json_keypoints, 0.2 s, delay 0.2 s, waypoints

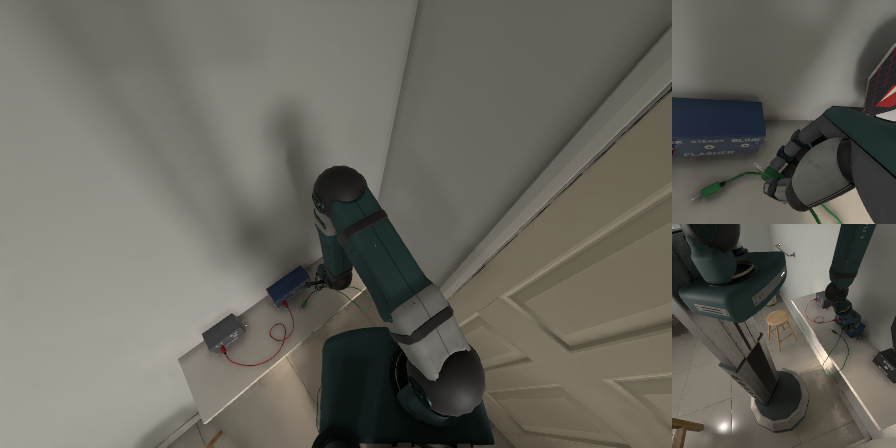R 383 243 129, -23 26 -94, 97 7 -22, 8, tips 15 36 124, 21 59 125, 4 59 124. Base. Camera 13 174 1029, 59 0 -81, 1 -100 0
{"arm": {"points": [411.2, 211.5, 241.3, 369.4, 242.2, 132.2, 397.0, 244.2, 125.9], "thumb": [15.4, 35.6, 124.1], "index": [21.0, 59.2, 124.9], "middle": [3.9, 58.9, 124.4]}, "base": [0.0, 0.0, 0.000]}

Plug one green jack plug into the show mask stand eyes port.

{"arm": {"points": [461.0, 144.3, 230.6, 423.8, 187.0, 124.3, 442.4, 183.0, 118.1], "thumb": [17.2, 49.6, 119.6], "index": [20.4, 49.7, 121.8], "middle": [3.9, 54.6, 123.0]}, "base": [-0.2, 0.0, 0.001]}
